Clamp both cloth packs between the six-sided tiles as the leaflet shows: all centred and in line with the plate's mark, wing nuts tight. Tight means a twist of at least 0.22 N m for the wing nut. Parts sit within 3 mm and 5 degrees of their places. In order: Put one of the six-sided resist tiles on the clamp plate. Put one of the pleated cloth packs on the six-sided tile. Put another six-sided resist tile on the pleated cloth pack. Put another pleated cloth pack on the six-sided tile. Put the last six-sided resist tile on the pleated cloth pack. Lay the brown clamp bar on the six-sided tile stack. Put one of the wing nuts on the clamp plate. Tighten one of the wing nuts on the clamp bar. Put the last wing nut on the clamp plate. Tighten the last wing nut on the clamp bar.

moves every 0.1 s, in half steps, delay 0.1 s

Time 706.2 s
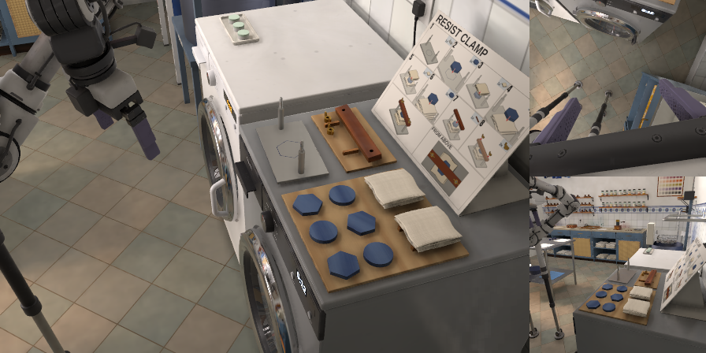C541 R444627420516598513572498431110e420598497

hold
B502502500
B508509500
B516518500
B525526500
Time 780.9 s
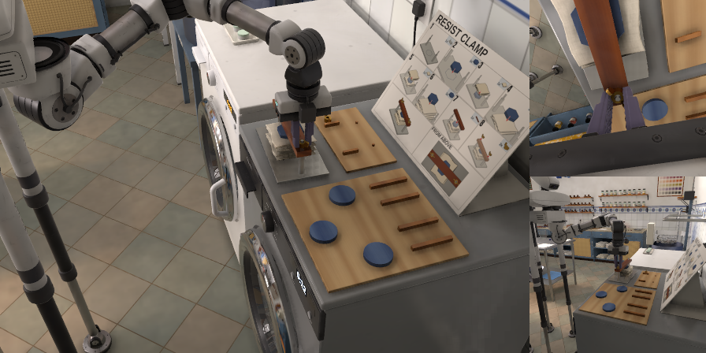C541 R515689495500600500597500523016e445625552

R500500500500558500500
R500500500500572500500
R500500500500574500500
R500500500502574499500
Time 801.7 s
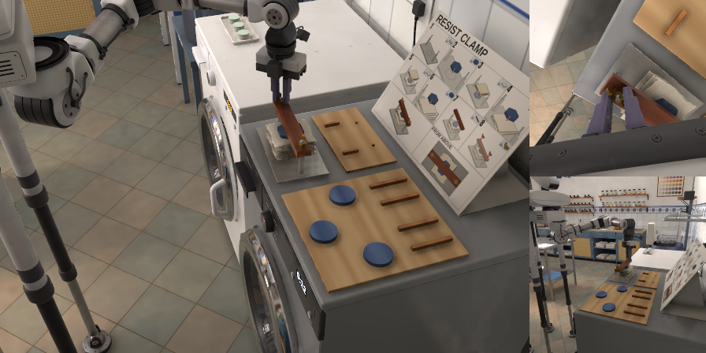C541 R505689538500600500587500450016e421632570

hold
hold
hold
R500500500500502500521
hold
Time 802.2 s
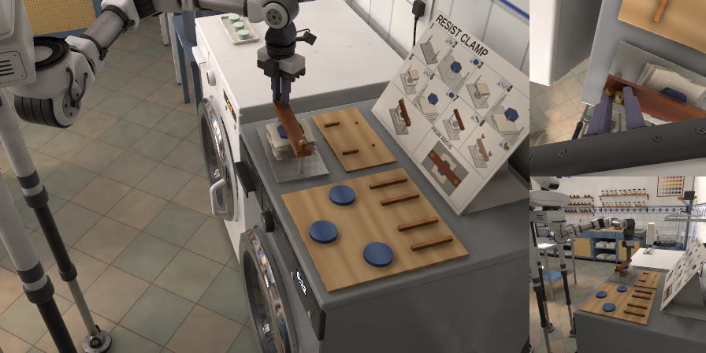C541 R505689538500600500575500434017e421633570

hold
hold
R500500500500502500500
hold
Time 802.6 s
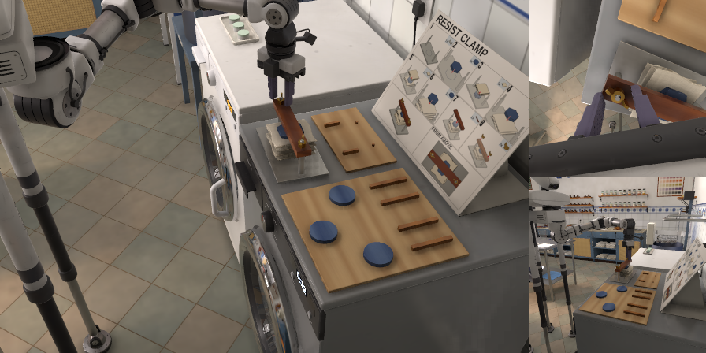C541 R505689538500600500575500433038e421633570

hold
hold
R500484500
R499464498500500500540
R495448498501500497540
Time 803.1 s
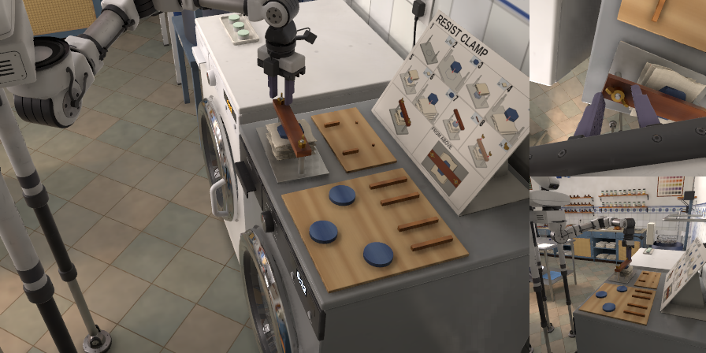C541 R505687538500600500574500433038e421633570

R491444495503500492540
R489446496508500480540
R488450495514500469540
R483454493515500463527
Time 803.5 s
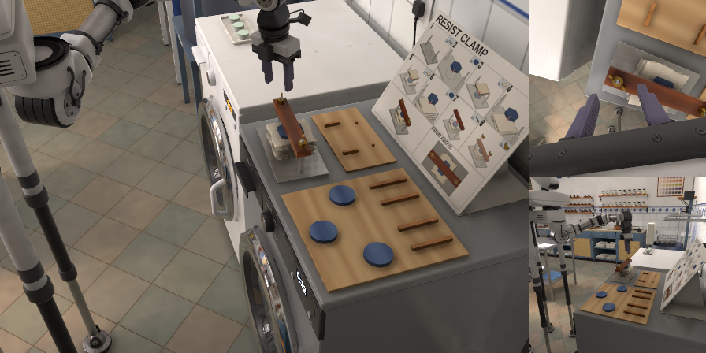C541 R503676538509600504574496433060e417627570

R480454492515502462500
R480454492515502462500
R479454490515500463500
R478454491515500463500
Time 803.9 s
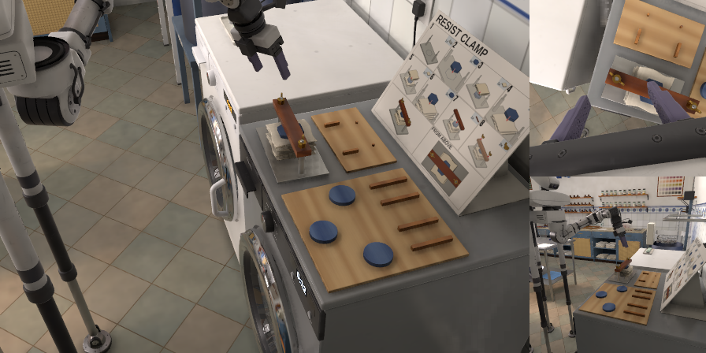C541 R499667536535593514571484431080e403622573

R478454491515500463500
R480460492511502468500
R488468493510502475500
R494484496505500487500
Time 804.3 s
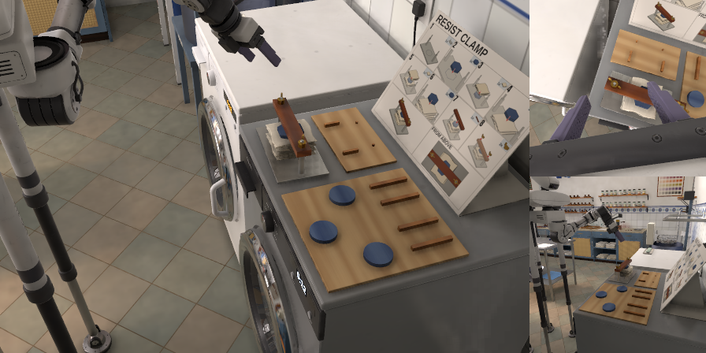C541 R495658534556580522566474429080e390620573

R497494499
R500500500500500500500
R500500500
hold
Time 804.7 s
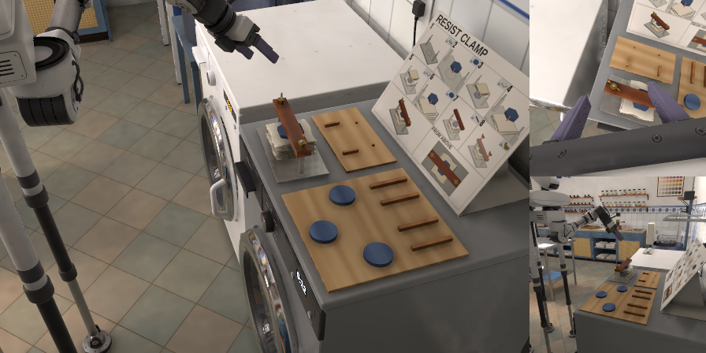C541 R495657534559577524565473429080e388620574

hold
hold
hold
hold
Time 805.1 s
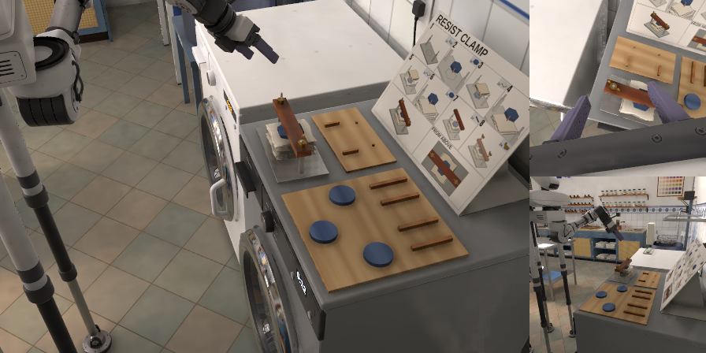C541 R495657534559577524565473429080e388620574

hold
